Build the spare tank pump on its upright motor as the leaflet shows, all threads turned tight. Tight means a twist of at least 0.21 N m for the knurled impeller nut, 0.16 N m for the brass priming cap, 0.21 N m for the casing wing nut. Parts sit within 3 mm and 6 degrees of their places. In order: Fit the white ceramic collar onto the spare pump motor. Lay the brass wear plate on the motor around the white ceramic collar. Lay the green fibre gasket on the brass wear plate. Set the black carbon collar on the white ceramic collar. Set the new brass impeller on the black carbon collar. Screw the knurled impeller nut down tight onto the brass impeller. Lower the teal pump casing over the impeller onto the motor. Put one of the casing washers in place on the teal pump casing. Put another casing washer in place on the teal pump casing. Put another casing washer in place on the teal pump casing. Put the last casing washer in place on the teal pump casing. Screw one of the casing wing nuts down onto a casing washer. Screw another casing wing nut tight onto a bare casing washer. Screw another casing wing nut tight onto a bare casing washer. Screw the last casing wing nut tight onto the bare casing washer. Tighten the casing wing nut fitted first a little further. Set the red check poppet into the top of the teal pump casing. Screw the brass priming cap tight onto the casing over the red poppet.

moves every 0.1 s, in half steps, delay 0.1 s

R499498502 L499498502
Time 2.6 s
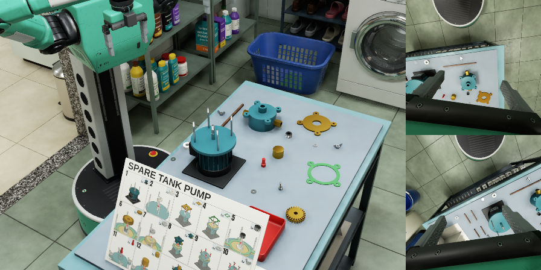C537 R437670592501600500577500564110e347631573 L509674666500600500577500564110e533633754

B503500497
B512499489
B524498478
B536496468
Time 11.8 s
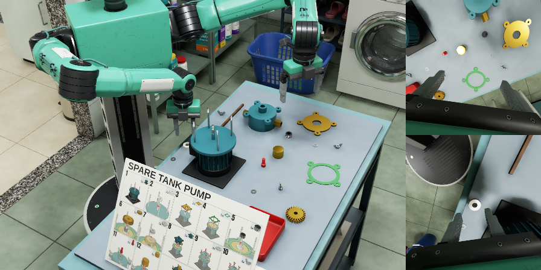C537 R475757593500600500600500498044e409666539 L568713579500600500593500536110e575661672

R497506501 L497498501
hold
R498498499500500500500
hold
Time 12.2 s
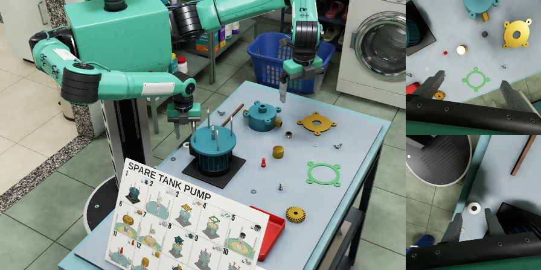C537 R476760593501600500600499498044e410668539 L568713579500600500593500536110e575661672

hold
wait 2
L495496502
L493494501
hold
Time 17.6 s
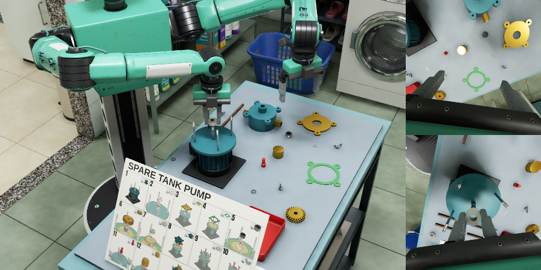C537 R499724565500600500600500498028e410658541 L567712579500600500593500536110e575660672

R497530503e506512500
R497538501
R497546501
R497548501
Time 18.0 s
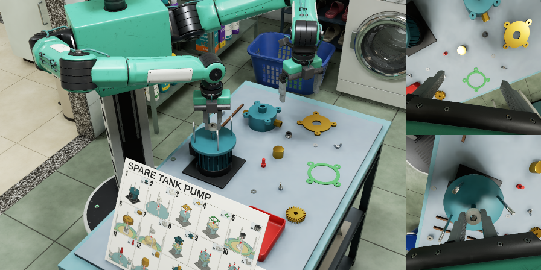C537 R499731566500600500600500498028e410660541 L567712579500600500593500536110e575661672

R497540501
R497530501
R497516501
hold
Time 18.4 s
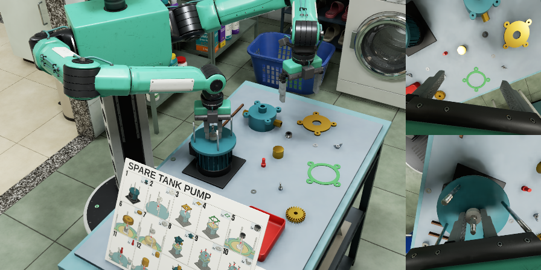C537 R499739565500600500600500498028e412665540 L567712579500600500593500536110e575661672

hold
R497500501500500500514
hold
hold
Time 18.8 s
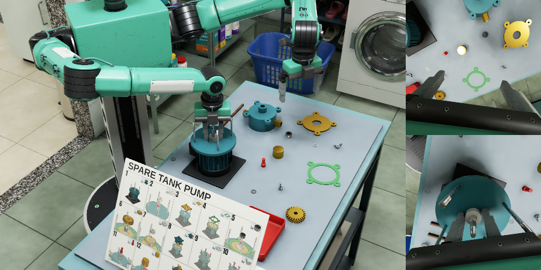C537 R500740565501600500600499498041e412665540 L567712579500600500593500536110e575661672

R495500502
hold
hold
R497472501 L507512516500512500500
R497440501 L517530533500528500500e509542525
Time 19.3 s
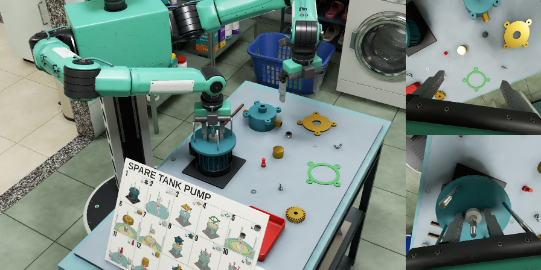C537 R499740566500600500600500498042e412665540 L567713579500600500594500535110e575661672

R497410501 L531550556500544500500
R496396500 L542562571500558500500
R485396494 L549570580500568500500
R468410483 L550574583501574498500
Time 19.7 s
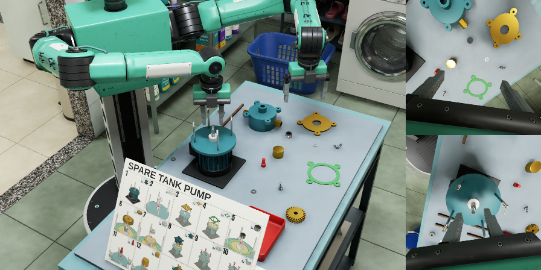C537 R499721565501600500600499499042e409658541 L575724591499600500600501501110e577671683

R437436464e438466483 L550576585501576498500
R410460446e412476471 L550576583501576498500
R392482437 L549576580500572500500
R388498435 L545574574500566500500
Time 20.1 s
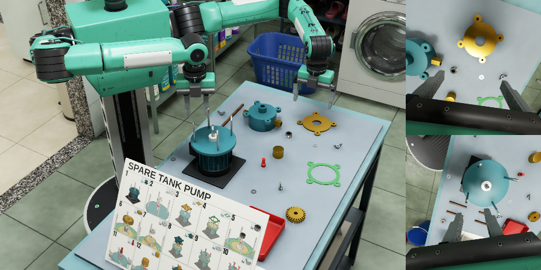C537 R485709557501600500600499498042e396650538 L587740609500600500586500449110e575685699

R391506434 L537570563501554498500
R391510434e394510479 L527564545501542498500
R390510436 L515550528501524498500
R392508437 L506536513500512500500
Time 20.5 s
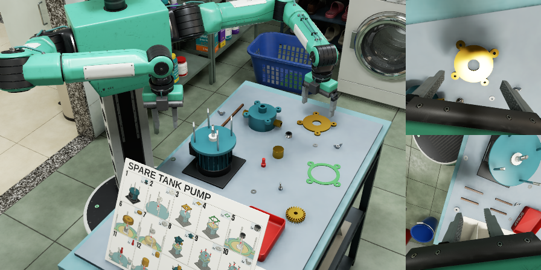C537 R462711543501600500600499499042e372652532 L594755620500600500562500422110e571693710

R400506442 L500518504
R414502450
R438498466
R459496479e465498505
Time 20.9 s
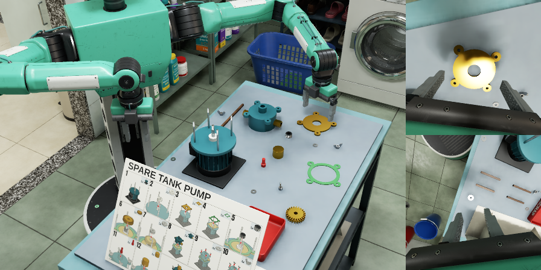C537 R443712531501600500600499499042e351655530 L595759621500600500560500420110e570693711

R480496490e486496503
hold
R497500501
hold
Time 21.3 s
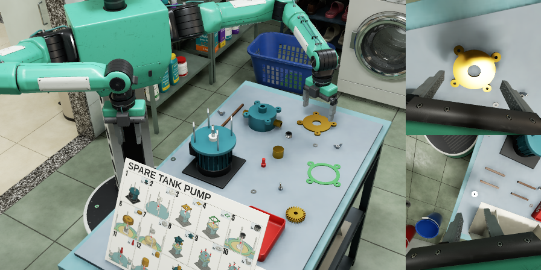C537 R440712529501600500600499499042e346655531 L595759621500600500560500420110e570693711

hold
hold
L497526501
L498554499
L500558500
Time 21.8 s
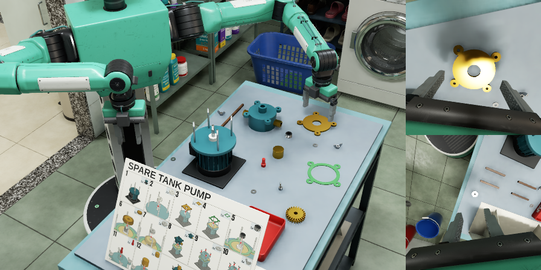C537 R440712529501600500600499498042e346655531 L595759621500600500560500420110e570692710

L498542499
L497522501
hold
hold
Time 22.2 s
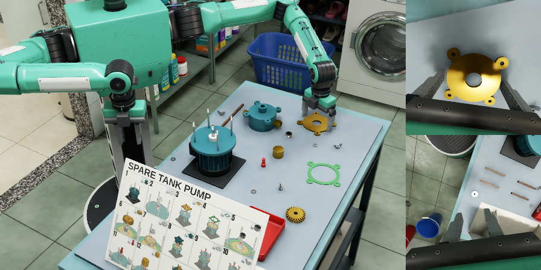C537 R440712529500600500600500498042e346655531 L595771621500600500560500420110e572691708

L497496501501500498484
hold
hold
hold
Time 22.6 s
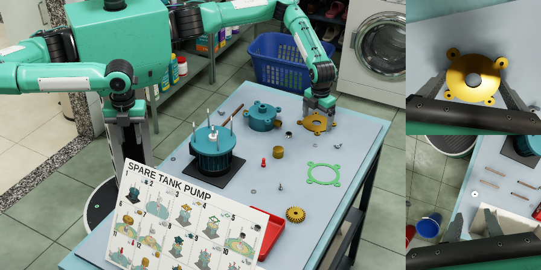C537 R440712529500600500600500498042e346655531 L595771621501600501560500420104e572691708

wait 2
L494472500
L489446495
L470422484500498500500
L447410472500494500500
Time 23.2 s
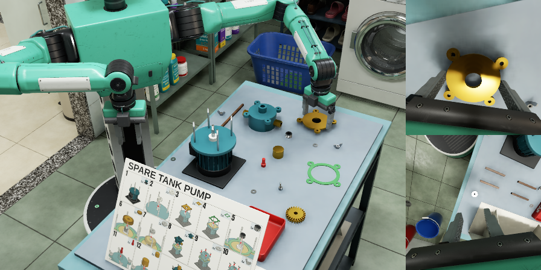C537 R440712529500600500600500499042e346655531 L594766620501600501560500420104e571691709

L431408461500492500500
L422414458500492500500
L417420454500492500500
L416424453500492500500
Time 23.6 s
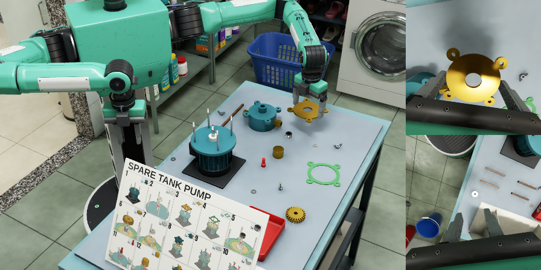C537 R440712529500600500600500498042e346655531 L582749613501600501564500423104e572689706

L414428452499490502500
L412432451499490502500
L411434449498490499500
L409434448498490499500
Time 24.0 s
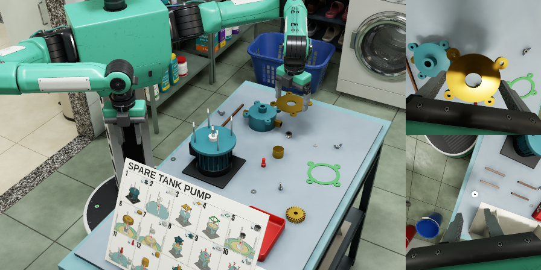C537 R440712529500600500600500498042e346655531 L564735603500600501569501428104e576683696

L409436448500490500500e509444419
L406440449500490500500e504440415
L407442447500490500500e499440411
L405444446499490502500e493442406
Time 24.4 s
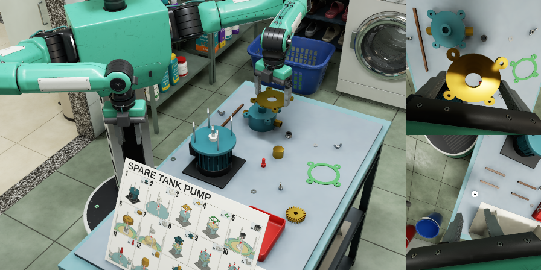C537 R440712529500600500600500498042e346655531 L546722592501600501574500433104e578672680

L403448446499490502500e486438406
L403452448498490499500
L401456445498490499500
L400462444499490502500
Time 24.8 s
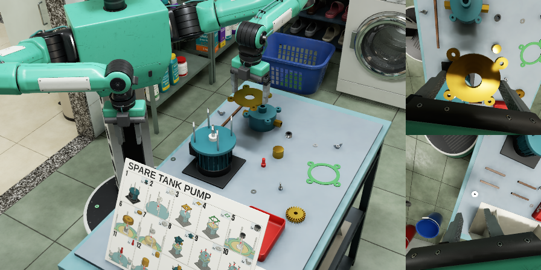C537 R440712529500600500600500498042e346655531 L526712581501600501579500439104e575660660

L401472445499490502500e459452399
L407486447500490500500e455458404
L424510458500492500500e463476420
L445530471500494500500e477496441
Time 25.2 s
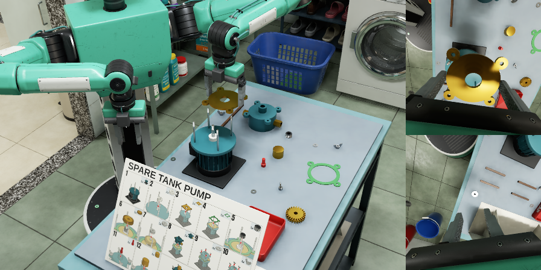C537 R440712529500600500600500498042e346655531 L509707571500600501583500444104e567650640

L474536485e490508466
L491530496e500512485
L499516502e502508494
hold
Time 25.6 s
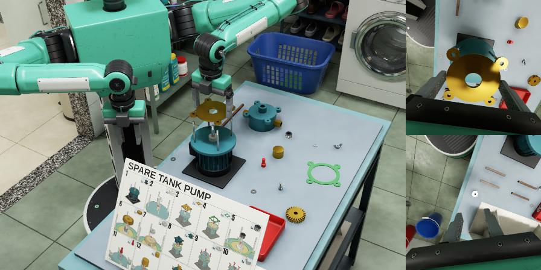C537 R440712529501600500600499499042e346655531 L499714565500600501585500447104e564650631

hold
hold
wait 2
L501498503
hold
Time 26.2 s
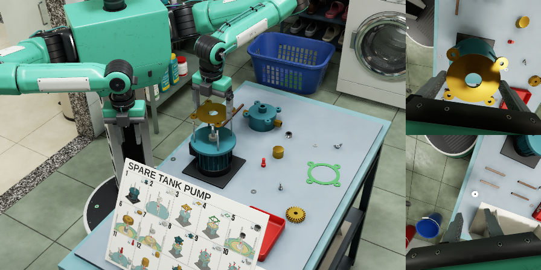C537 R440712529501600500600499498042e346655531 L499715565500600501585500447104e564651631

hold
hold
L494502504
L493510506
L493514506
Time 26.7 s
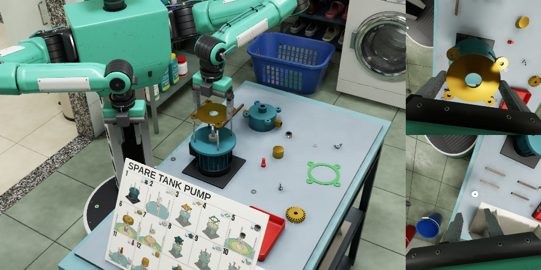C537 R440712529501600500600499498042e346655531 L499716566500600501585500447104e564651631

L497514503
L499512502
L499508502
L498502504
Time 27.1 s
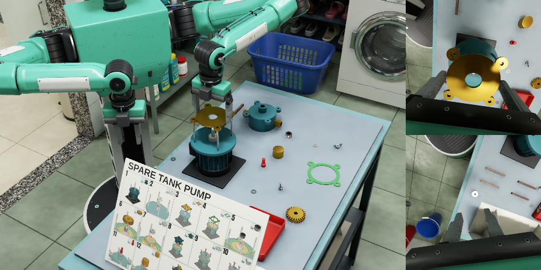C537 R440712529501600500600499498042e346655531 L499720566500600501585500447104e564653631

L497498503
hold
hold
L499504502
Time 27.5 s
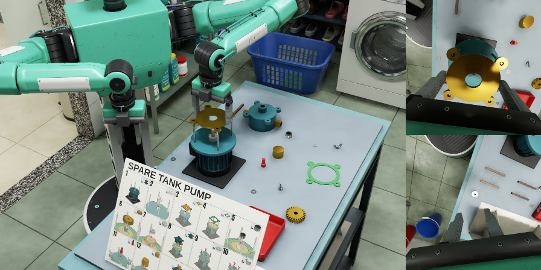C537 R440712529501600500600499498042e346655531 L499721566500600501585500447104e564653630

L499512502
L499514502
L498510499
L497508501
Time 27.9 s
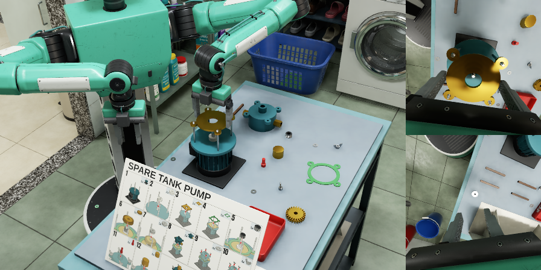C537 R440712529501600500600499498042e346655531 L499724566500600501585500447104e565654630

L497506501
hold
hold
hold
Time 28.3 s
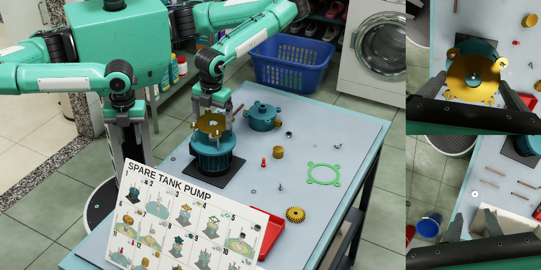C537 R440712529501600500600499498042e346655531 L499725566500600501585500447104e565655629

L499516502e500504496
L499540502e501512492
L499554502
L497552503
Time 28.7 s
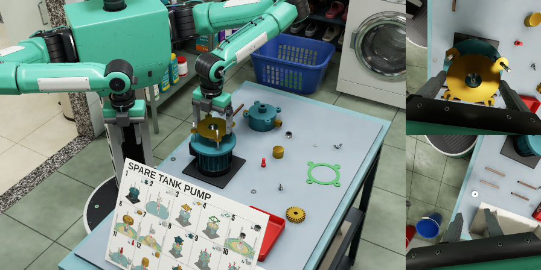C537 R440712529501600500600499498042e346655531 L499731566500600501585501447104e565656629

L498542504
L499530502498502499510
L499514502
hold
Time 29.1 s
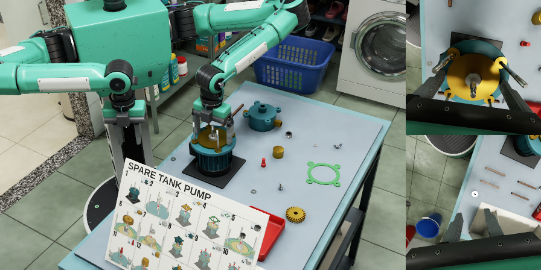C537 R440712529501600500600499498042e346655531 L499740566500600500584500446110e565661626

hold
hold
hold
L499472502
L498444504
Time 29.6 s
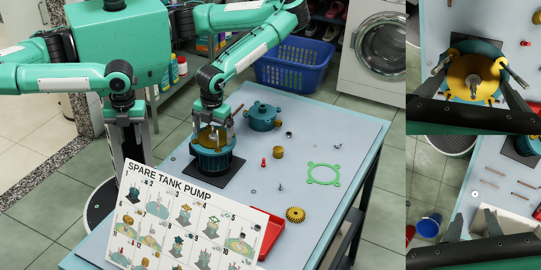C537 R440712529501600500600499498042e346655531 L499740566500600501584500446110e565661626

L497418503e496462516
L499406502e493458517
L506400500500498500500e494460519
L522406500500496500500e500470526
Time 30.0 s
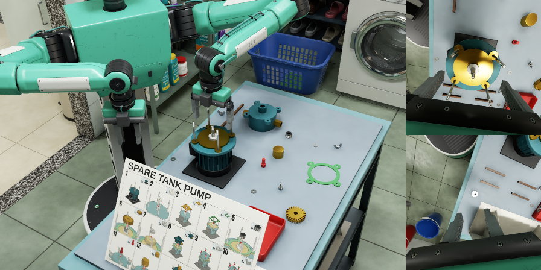C537 R439712529501600500600499498042e346655531 L499722566500600500584500446110e565654630

L552426495500494500500e508486533
L584452491502490501500e518504542
L604482488502488501500e523518544
L613504488500488500500e523526539
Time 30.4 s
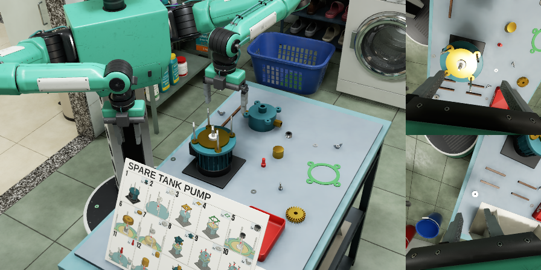C537 R439712529501600500600499498042e346655531 L512709564500600501587501451110e567651638

L611522487501488498500e521530532
L609530486501486498500e519532527
L607538487499486497500e516534519
L605542486498488499500e513530516
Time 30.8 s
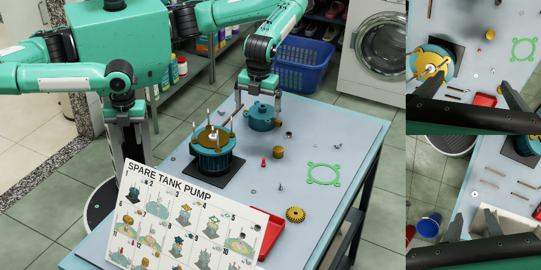C537 R440712529501600500600499498042e346655531 L535714561499600501592501460110e571657646

L602548487500488500500e510528508
L602552487501488498500e508530501
L598558488499488497500e507530499
L596562487499490497500e505528493
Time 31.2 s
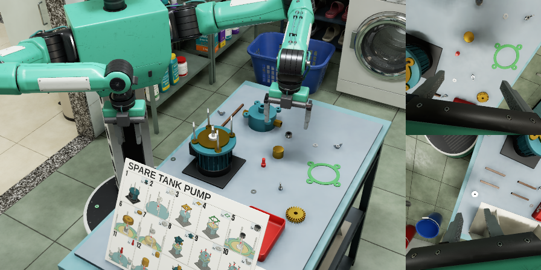C537 R440712529501600500600499498042e346655531 L557725558499600501595501468110e574663649

L591566487498490499500e503528486
L587570488498490499500
L580578489499490497500
L571582490501492498500
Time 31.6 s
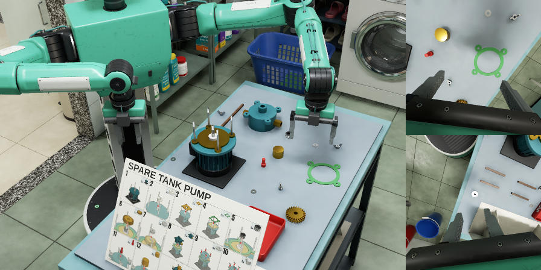C537 R440712529501600500600499499042e346655531 L577740555499600501597501475110e575669648

L552580493500494500500
L535570495498494499500e496528472
L516554498e496516479
L504534500e497514486
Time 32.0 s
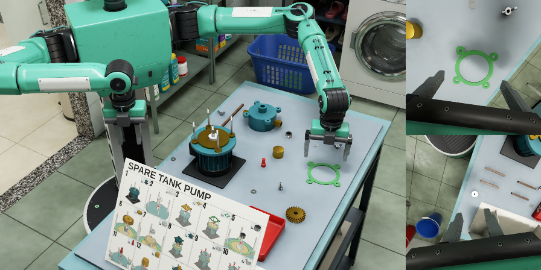C537 R440712529500600500600500499042e346655531 L588756554499600501598501480110e575677644

L497516501
L497504501
hold
hold
hold
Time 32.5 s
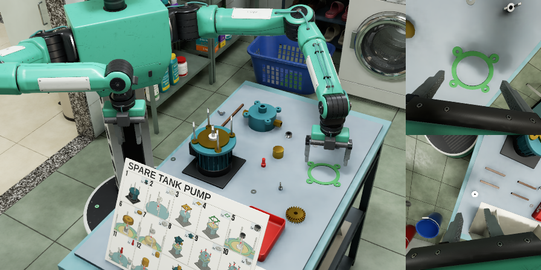C537 R440712529500600500600500498042e346655531 L588760553500600500598500480110e575678642

hold
L496496500
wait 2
L497496501
hold
L497500501
L496526498500502500500
L494552498
L494560498
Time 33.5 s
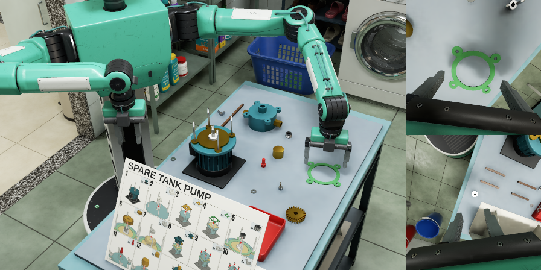C537 R440712529501600500600499498042e346655531 L588763553500600500598500479110e575679642

L496546498
L497522501
hold
hold
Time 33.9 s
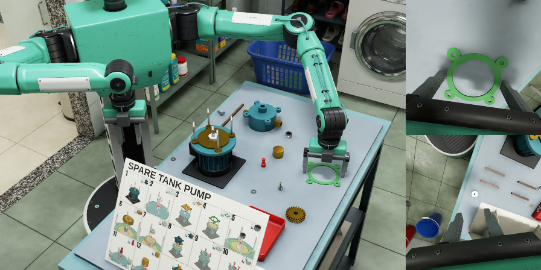C537 R440712529500600500600500499042e346655531 L588772553500600500598500479110e574684639

L497498501500500500484
hold
hold
hold
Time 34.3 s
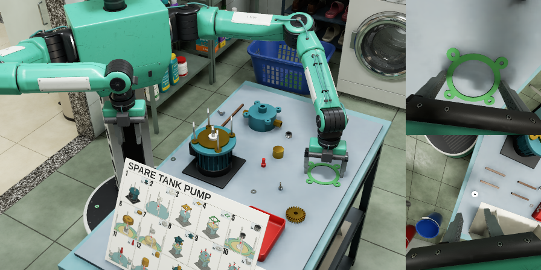C537 R440712529500600500600500498042e346655531 L588772553500600500598500479103e574684639

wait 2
L497470503e498482499
L492438503500502500500
L479406504
L461392506500504500500
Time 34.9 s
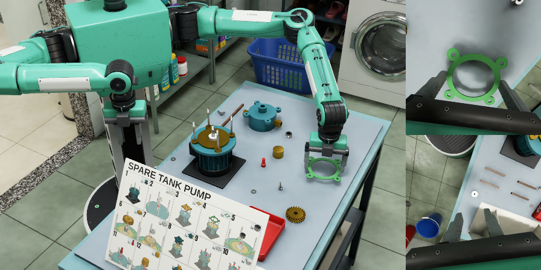C537 R440712529500600500600500499042e346655531 L587764553500600500598500478103e574680641

L442388509500506500500e500456515
L428396512500508500500e498456514
L415404513500510500500e497462512
L408412514502510501500e495466507
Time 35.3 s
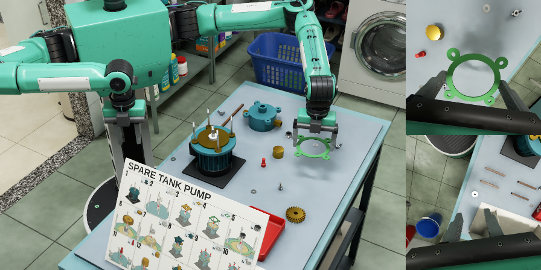C537 R440712529500600500600500498042e346655531 L575742555500600500596500474103e575671647

L402418514502510501500e494468500
L396424516502510501500e493468497
L392432517500512500500e490468492
L390436516500512500500e487466484
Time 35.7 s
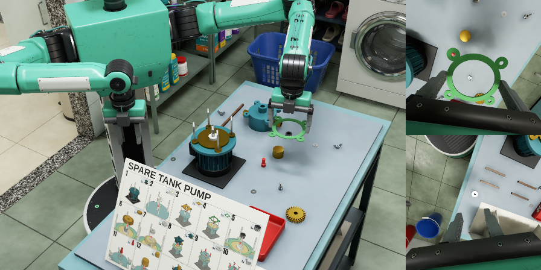C537 R440712529500600500600500498042e346655531 L555725558500600500594500466103e574664649

L386440516502512501500
L383446517502514501500
L380454518499514502500
L378460518499512502500e476466462
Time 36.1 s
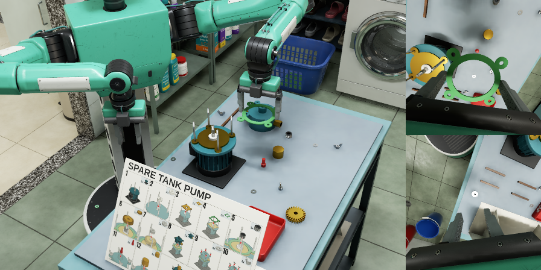C537 R440712529500600500600500498042e346655531 L531714561501600500590499457103e571658646

L378472518502512501500e471462454
L378484518502514501500e470468447
L394506515499512502500e475482451
L422524512499508502500
